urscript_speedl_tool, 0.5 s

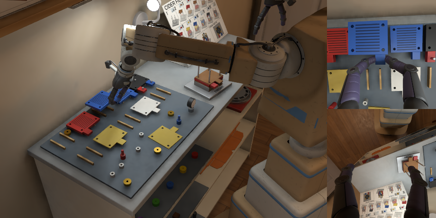R 414 604 1284, 0 100 0, -85 0 -52, 126, tips 0 -74 146, 0 74 147. L -176 802 1077, -29 94 19, 55 0 83, 16, tips 0 14 145, 0 -19 146. Base. Camera 871, 0 62 78, 100 0 0

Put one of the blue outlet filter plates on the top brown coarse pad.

speedl(in_tool([0.001, 0.001, 0.000, 0.00, 0.00, 0.00]), a=5) # right
rq_move(0) # right
set_thumb([0.000, 0.000, 0.000]) # right
set_index([0.000, 0.000, 0.000]) # right
speedl(in_tool([-0.121, 0.032, -0.170, -0.08, 0.10, 0.18]), a=5) # left
rq_move(252) # left
set_thumb([0.000, 0.000, 0.003]) # left
set_index([0.000, 0.003, -0.001]) # left
set_base([0.000, 0.000, 0.000])
